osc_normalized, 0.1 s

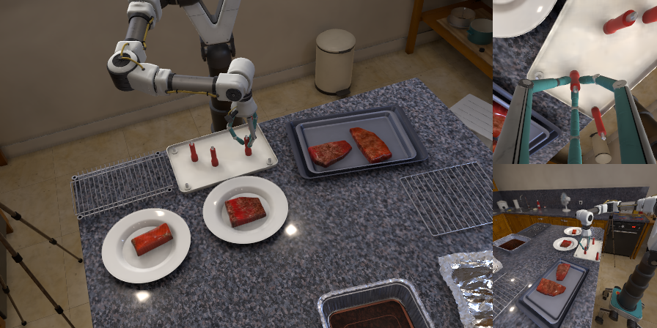R 483 34 61, 0 0 -100, -96 -28 0, 15, tips 0 -15 199, 13 8 199, -10 6 198. Base. Camera 1707 -80 1258, -68 6 -73, 16 98 -7

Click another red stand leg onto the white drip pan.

[0.000, -0.003, 0.002, 0.000, 0.000, 0.000, 0.81, 0.000, 0.000, 0.000, 0.000, 0.000, 0.000, 0.000, 0.000, 0.000, 0.000, 0.000, 0.000]
